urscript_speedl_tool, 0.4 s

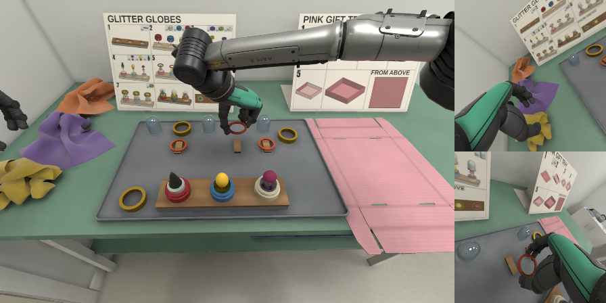R 26 314 377, 0 100 0, 83 0 56, 42, tips 15 17 124, 24 74 126, 7 75 125, -10 41 57, -22 41 51. L -401 233 258, 0 100 0, 17 0 -98, 39, tips 15 -19 124, 24 -74 125, 6 -74 126, -10 -41 65, -21 -39 59. Base. Head 0 35. Camera 414, 0 74 67, 100 0 0

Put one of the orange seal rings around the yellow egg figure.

speedl(in_tool([-0.155, -0.181, -0.052, 0.02, 0.00, -0.82]), a=5) # right
rq_move(182) # right
set_thumb([0.000, 0.000, 0.000]) # right
set_index([0.000, 0.000, 0.000]) # right
set_middle([0.000, 0.000, 0.000]) # right
set_ring([0.000, 0.000, 0.000]) # right
set_little([0.000, 0.000, 0.000]) # right
speedl(in_tool([0.000, 0.000, 0.000, 0.00, 0.00, 0.00]), a=5) # left
rq_move(151) # left
set_thumb([0.000, 0.000, 0.000]) # left
set_index([0.000, 0.000, 0.000]) # left
set_middle([0.000, 0.000, 0.000]) # left
set_ring([0.000, 0.000, 0.000]) # left
set_little([0.000, 0.000, 0.000]) # left
set_base([0.000, 0.000, 0.000])
set_head([0.00, 0.00])
